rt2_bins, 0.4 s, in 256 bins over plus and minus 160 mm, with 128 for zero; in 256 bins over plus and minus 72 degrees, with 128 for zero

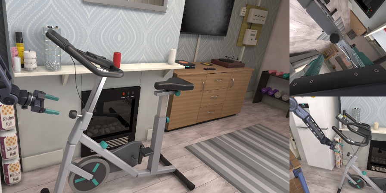R 341 738 815, 79 49 -38, -33 85 41, 88. Camera 745 -347 1335, 5 93 -36, 99 -1 12

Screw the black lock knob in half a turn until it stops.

0 171 158 92 104 114 141 51
